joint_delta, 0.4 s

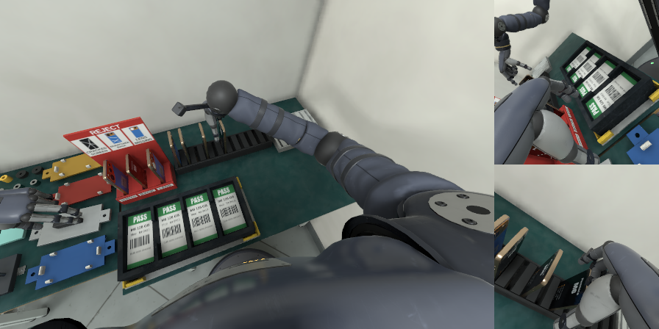R joints 50 19 -54 101 25 -89 54, 575 -37 198, -1 6 -100, 100 5 0, 63, tips 15 -6 125, 15 99 125, 6 44 74, -10 40 66, -21 39 59. L joints 55 89 -70 97 136 -77 -102, 366 399 212, 1 -18 -98, 12 98 -17, 90, tips 15 6 124, 24 -100 125, 6 -99 125, -10 -40 66, -22 -39 60. Torso joints 778. Base. Camera 116 -20 674, 50 -15 -85, -29 -96 0

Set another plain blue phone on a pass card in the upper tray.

R506534528458531548447499t500500500i500500500m501500500r500500499l500500499 L499500500499500500499500t500500500i500500500m500500500r500500500l500500500 B500500500
